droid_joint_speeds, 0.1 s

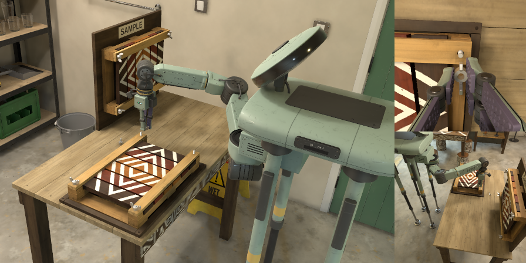R joints 64 109 -80 94 -71 99 31, 722 -126 127, 0 0 -100, 3 -100 0, 14. Torso joints 590. Base. Camera -143 1200 1006, 37 -79 -49, -88 -46 7

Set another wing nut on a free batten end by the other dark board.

[-0.07, -0.04, -0.07, -0.07, -0.05, -0.03, -0.03, 0.95, 0.000, 0.000, 0.000, 0.00]
